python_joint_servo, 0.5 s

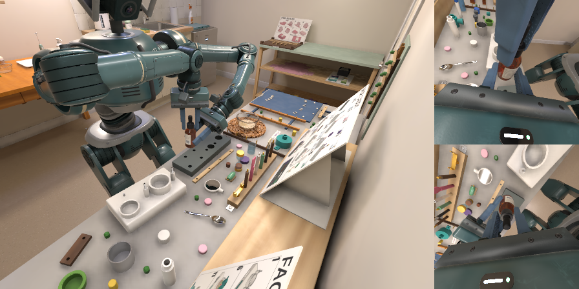R joints 111 17 -95 114 -71 83 -38, 323 -1 224, -1 0 -100, -73 -68 1, 31. L joints 89 49 -108 121 -39 32 106, 325 5 167, -22 -86 -47, -97 25 -1, 35. Torso joints 363. Base. Camera 738 -477 605, -44 68 -59, 82 57 4
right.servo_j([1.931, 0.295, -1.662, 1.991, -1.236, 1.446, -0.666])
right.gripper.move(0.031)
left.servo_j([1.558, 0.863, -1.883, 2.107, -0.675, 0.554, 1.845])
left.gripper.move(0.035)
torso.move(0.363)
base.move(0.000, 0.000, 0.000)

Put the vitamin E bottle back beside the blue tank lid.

right.servo_j([1.932, 0.295, -1.663, 1.992, -1.235, 1.445, -0.658])
right.gripper.move(0.000)
left.gripper.move(0.000)
